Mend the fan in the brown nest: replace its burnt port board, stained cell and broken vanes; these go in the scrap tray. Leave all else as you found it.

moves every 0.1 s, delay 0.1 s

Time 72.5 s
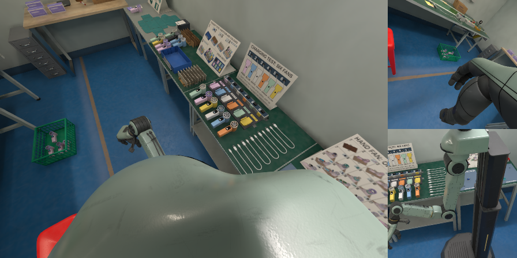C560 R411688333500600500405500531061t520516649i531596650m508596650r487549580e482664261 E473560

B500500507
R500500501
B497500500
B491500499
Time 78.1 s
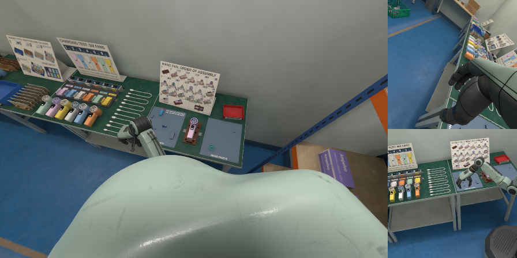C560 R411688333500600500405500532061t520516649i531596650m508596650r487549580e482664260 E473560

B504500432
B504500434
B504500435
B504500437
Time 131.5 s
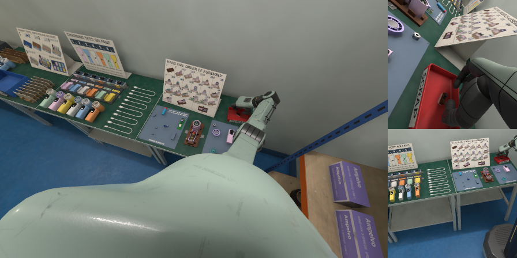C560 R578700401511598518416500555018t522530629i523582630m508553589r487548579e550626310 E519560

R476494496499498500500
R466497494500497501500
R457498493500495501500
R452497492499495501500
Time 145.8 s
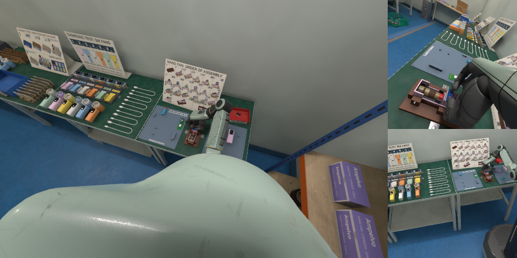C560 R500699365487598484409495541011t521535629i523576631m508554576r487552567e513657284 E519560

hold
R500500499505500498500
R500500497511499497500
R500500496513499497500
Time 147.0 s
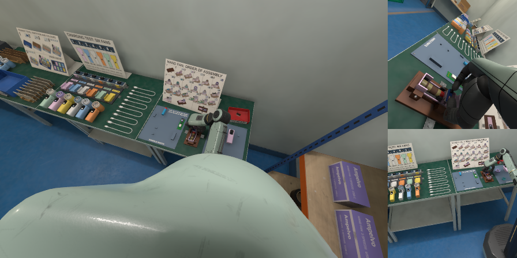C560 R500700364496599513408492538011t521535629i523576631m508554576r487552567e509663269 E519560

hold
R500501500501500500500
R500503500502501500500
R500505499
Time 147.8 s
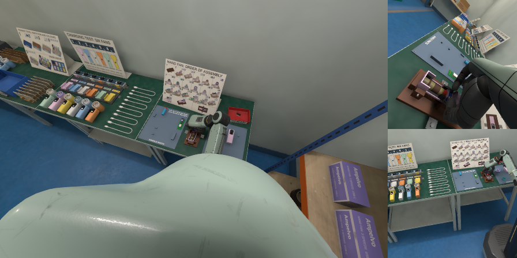C560 R499703364496599514408491539011t521535629i523576631m508554576r487552567e508663267 E519560

R500501500501500500500
hold
R500501500
hold
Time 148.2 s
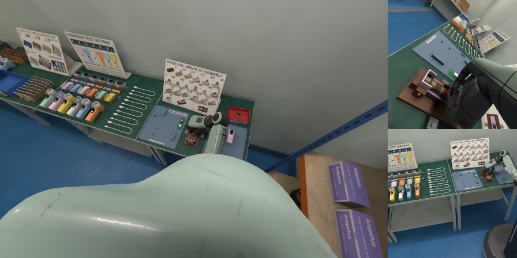C560 R499704364496599515408491539011t521535629i523576631m508554576r487552567e508663267 E519560

hold
Rt501503499i501496498
Rt501500500i500499500
Rt500499500i500501500
hold
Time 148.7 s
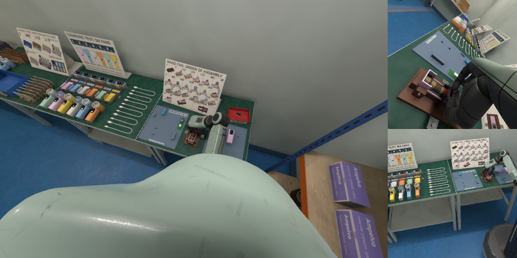C560 R499704364496599515408491539011t521535629i524576631m508554576r487552567e508663267 E519560

Rt500498500i500502500
Rt500498500
Rt500496500i499506500m500499503r500499502
Rt500498500i499505499m500499507r500497507
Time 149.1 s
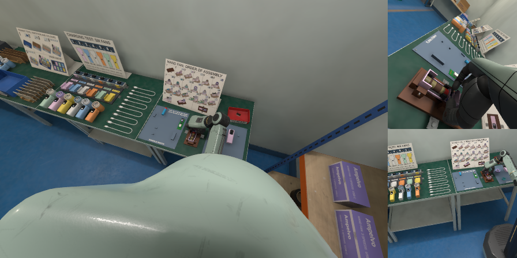C560 R499704364496599515408491539014t521533629i523578631m508554576r487552567e508663267 E519560

Rt501499500i500503499m500498509r500497508
Rm500499508r500498508
R500496500m499500506r500499506
R500490500m499501504
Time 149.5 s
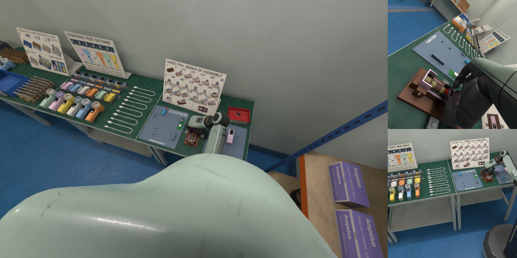C560 R499704364496599515408491539017t522531629i523582631m508551586r487549577e508663266 E519560

R500484499499500500500
R499480498498500500500r500500501
R498482497496499499500m500500501
R497489494492498498500
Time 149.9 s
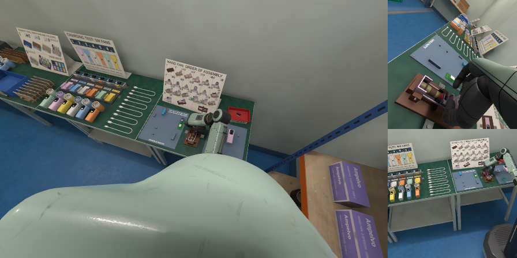C560 R499697363496599513408492539017t522531629i523582631m507552589r487548579e508663268 E519560

R497497493491497497500
R497502494492497498500
R498502496495499499500
R499501498497500499500
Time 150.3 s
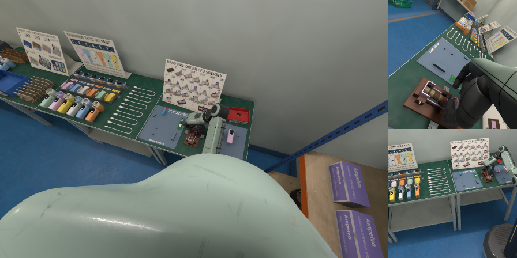C560 R498695360500600501407499536017t522531629i523582631m507552590r487548580e509662272 E519560

hold
hold
hold
R497503493500499501500t500502500i500498500
R495506486t500505500i500495500
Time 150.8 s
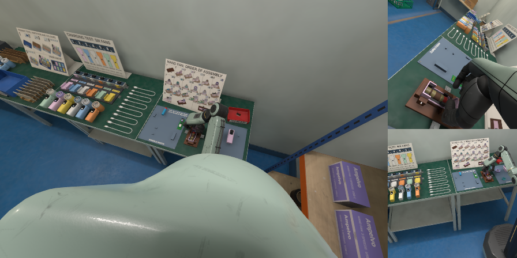C560 R498696359500600500407500536017t522531629i523582631m507552590r487548580e509662273 E519560

R494510485
R495514487i500496500
R497518493
R499518498t500501500
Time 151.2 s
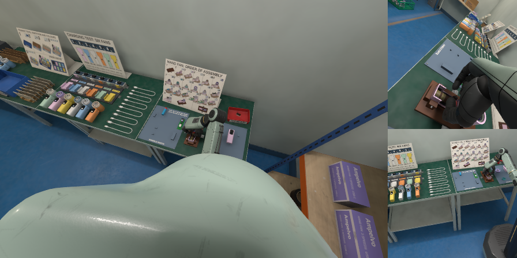C560 R496700353500600500406500535010t522535629i523577631m508552589r487548580e507663267 E519560

R500514500t500498499i500498499
R500509500t500501498i501496498m500500498r500500498
R500504500501500500500t500504498i501494498m500500496r500500496
hold
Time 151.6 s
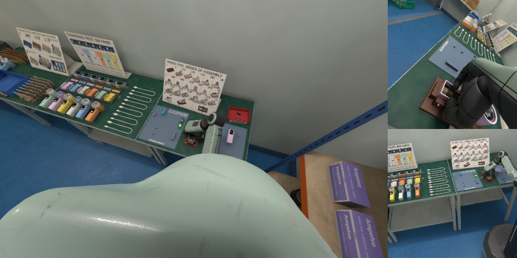C560 R495706353499600499406500535009t522535628i524575630m508552589r487548579e507664265 E519560

Rt500504499m501500496r500500496
Rt500499501i499504502m500500503r500500503
Rt500498501i499501501m500500504
Rt500500501i500499500m500500503r500500503
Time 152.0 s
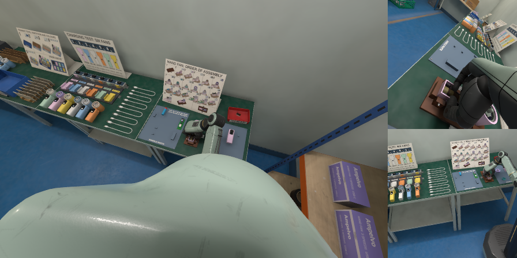C560 R495707353499600500406499535004t522539627i524572629m508552585r487548575e506664264 E519560

Rt501504499i501494499m500500497r500501497
Rt501506498i501493498r500500496
Rt501506498i501494498m500500496
R500499500t501507498m500500496r500500497
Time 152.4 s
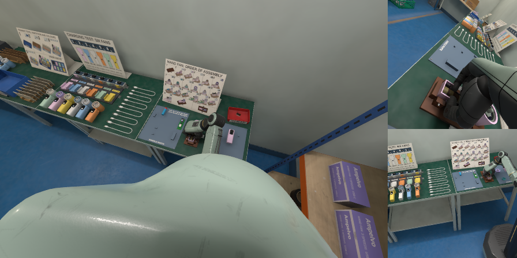C560 R495707353499600500406499535004t522539628i524571630m508552586r487549576e507664264 E519560

R500497500i501494497m500500496r500500497
R500495500i501493497m500500496r500500497
R500493500t500508497m500500496r500501497
R500489500
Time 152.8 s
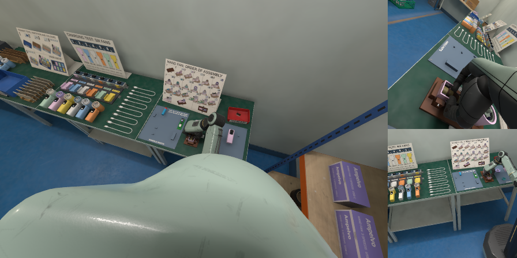C560 R495705353499600500406499535003t523539629i524571630m508552581r487549572e507664265 E519560

R500484500m500501497r500501497
R500484500
R500486500t501508496m500501498r500501498
R500492500
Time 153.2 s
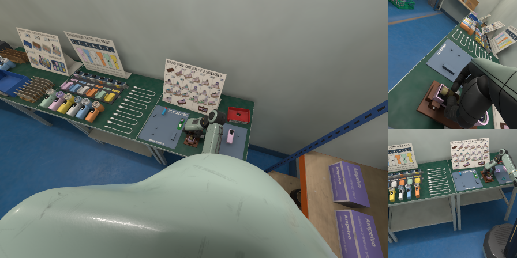C560 R495699353500600501406499535004t522539629i524571631m508553577r487550569e507664266 E519560

hold
Rm500501499r500501499
hold
R501499500
R508496504501499500500
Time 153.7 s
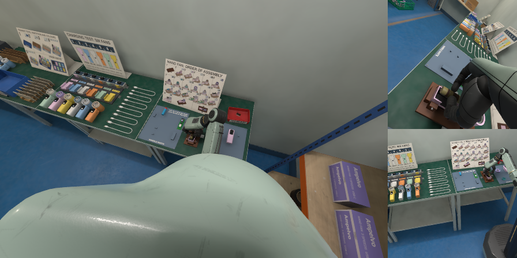C560 R495697353499600500406499535004t522539629i524571631m508554575r487551567e507663266 E519560

R517493509503498499500
R529492515505497498500
R540492521507496498500
R545495523508495498500
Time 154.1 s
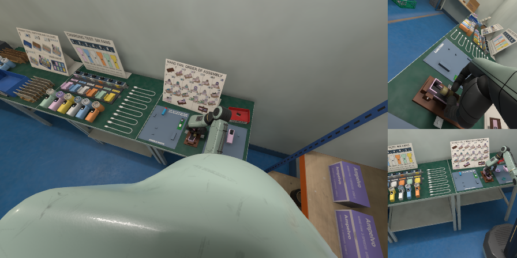C560 R503695357501600505405499532004t522539629i524571631m508554575r487551567e510662270 E519560

R547499524508495498500
R547501525508495498500
R547501525508495498500
R548501525509495497500
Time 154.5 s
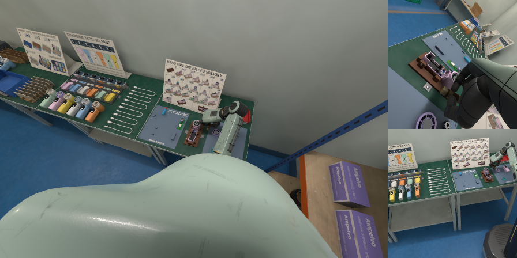C560 R524694368502599517403497525004t522539629i524571631m508554575r487551567e518658280 E519560

R548501525509495497500
R547501524509495497500
R547502524509495497500
R545503524508495497500
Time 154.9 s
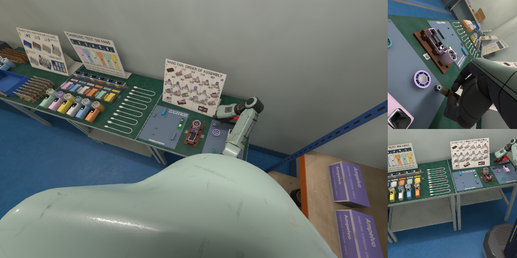C560 R545695380503595530401497516004t522539629i524571631m508554575r487551567e530651290 E519560

R543504523508496497500
R539504520507496498500
R533503517506497498500
R527505514505498498500
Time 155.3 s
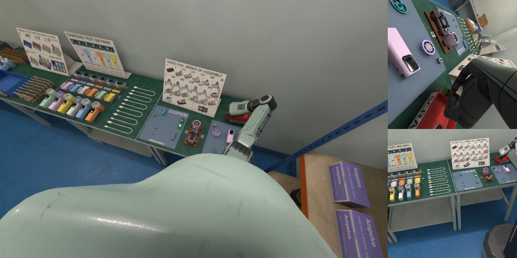C560 R564696390502591541400498508004t522539629i524571631m508554575r487551567e543639300 E519560

R519511510504498498500
R510517506
R503523502
R500522501
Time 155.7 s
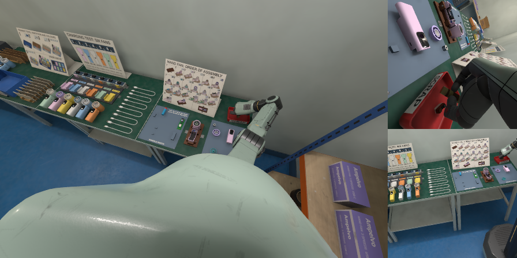C560 R573701395502589546400500505004t522539629i524571631m508554575r487551567e551628307 E519560

R500516500
R500509500
hold
R500501500
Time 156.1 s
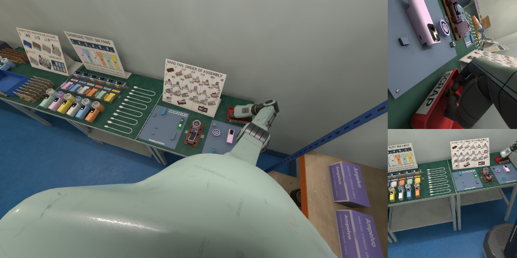C560 R574709396503588547400500505004t522539629i524571631m508554575r487551567e554623310 E519560

hold
hold
Rt501504498i501496498
Rt499500500i500499500
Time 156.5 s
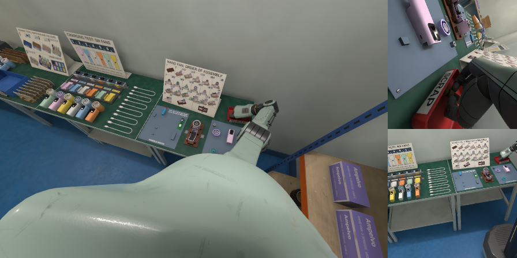C560 R574709396503588547400500506004t522539629i524571631m508554575r487551567e554623310 E519560

Rt500499500i500501500
Rt500499500
Rt501498500i500502500
Rt500497500i499505500m500499505r500498504
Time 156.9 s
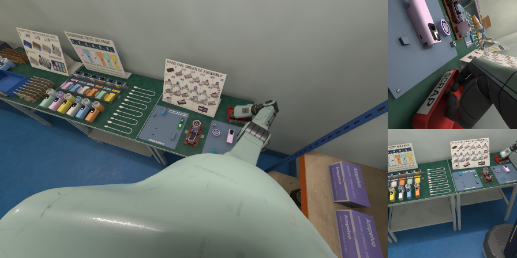C560 R574709396503589546400500506005t522539629i524571631m508554575r487551567e554623310 E519560

Rt500498500m500498509r500497507
Rm500499510r500497508
Ri500501500m500499508r500499507
Rm500500505r500500505
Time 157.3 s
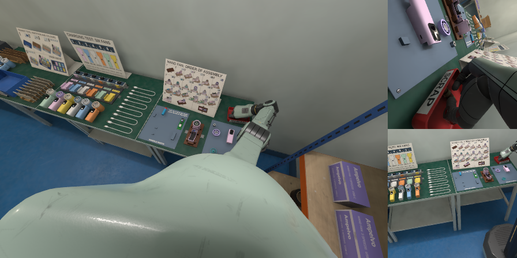C560 R574709396503588547400500506009t522536629i523576631m508552583r487548574e554623310 E519560

R500496500r500500504
R500489500m500500502
R499482499r500500501
R499475499
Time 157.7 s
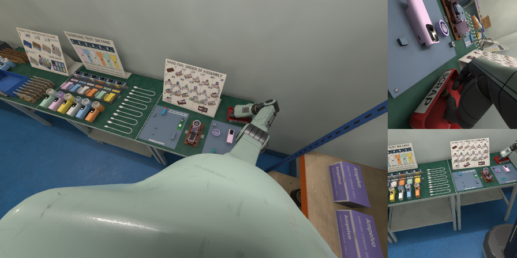C560 R574707396503588546400500506009t522536629i524576631m508552588r487548579e553625308 E519560

R494477500
R486486501499501501500
R474494501497502501500
R461498500496503501500
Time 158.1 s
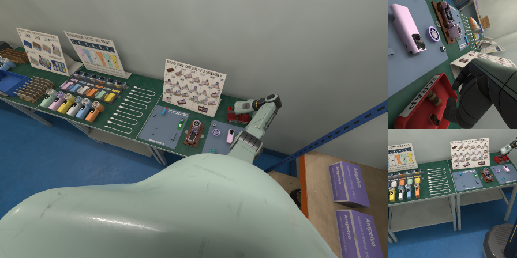C560 R571698396503589546400500506009t522536629i524576631m508552589r487548579e548632305 E519560

R451499500495503501500
R447499500495503502500
R446498500495504502500
R446499501494504502500
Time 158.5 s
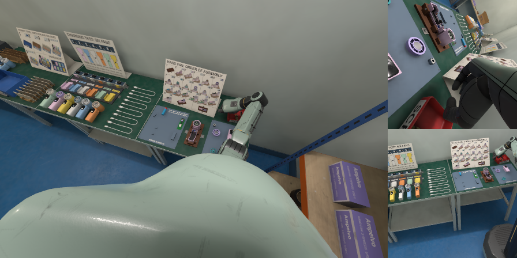C560 R551697395504592539401499511009t522536629i524576631m508552589r487548579e536642301 E519560

R445499503494503502500
R445500504494503502500
R446500505494504502500
R446500507495504502500
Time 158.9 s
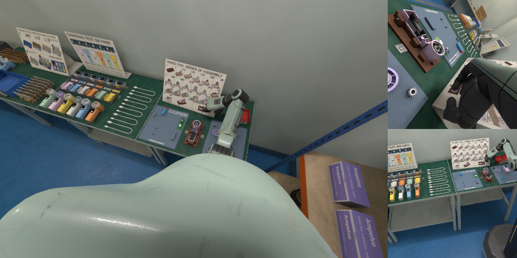C560 R526697396504595530402499517009t522536629i524576631m508552589r487548579e523648299 E519560

R446501508495504502500
R447502509494504502500
R447501510494503502500
R447502512495503502500
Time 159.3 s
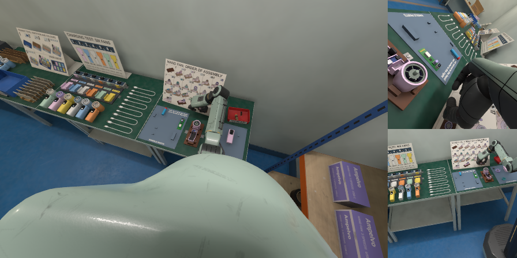C560 R502697399504598521403499524009t522536629i524576631m508552589r487548579e514648301 E519560

R448502514495504502500
R448503515495504502500
R449503516495504502500
R449504517495504502500
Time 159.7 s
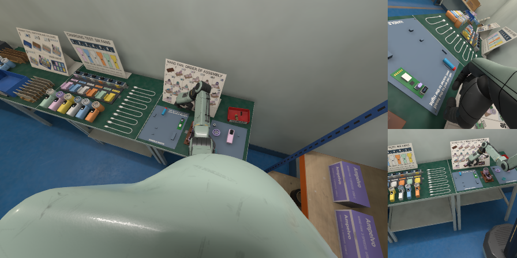C560 R478698405502599511404499530009t522536629i524576631m508552589r487548579e504644308 E519560

R451504518496504501500
R454503517496503501500
R460502514497503502500
R470502511498503502500
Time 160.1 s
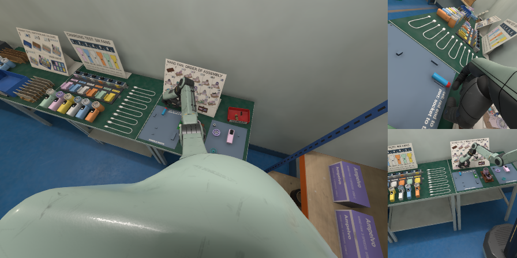C560 R456701412502600502406501535009t522536629i524576631m508552589r487548579e494633320 E519560

R481502507499502501500
hold
R500499501
hold
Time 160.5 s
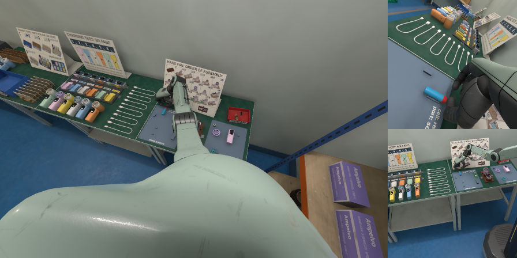C560 R446701415500600499407501538009t522536629i524576631m508552589r487548579e489625325 E519560

hold
hold
R498506496500499500500t500501500i500499500
R496511491
